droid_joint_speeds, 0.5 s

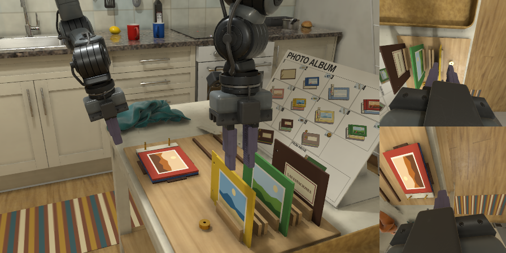R joints -15 -6 -23 105 11 -93 -9, 308 -39 907, -6 20 -98, 33 -92 -21, 0. L joints 72 29 -92 67 -69 -16 138, 585 224 992, 12 3 -99, 20 -98 -1, 24. Torso joints 612. Base. Camera 1111 114 1283, -92 4 -40, 4 100 1

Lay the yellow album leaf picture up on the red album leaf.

[0.00, 0.00, 0.00, 0.00, 0.00, 0.00, 0.00, 1.00, -0.02, -0.13, 0.01, -0.41, 0.06, 0.07, -0.04, 0.75, 0.000, 0.000, 0.000, 0.000]
